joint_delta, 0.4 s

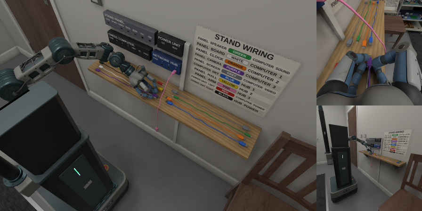R joints 27 83 65 60 47 14 166, -220 -550 805, -81 -14 -57, 28 76 -58, 21, tips 0 -13 158, 21 0 125, 0 26 161, -26 0 159. Torso joints 488. Base. Camera -701 50 1693, 36 -49 -80, -80 -60 0

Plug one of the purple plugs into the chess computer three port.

R498504489506486523499500t500500500i500500500m500500500r501500502 B500500500
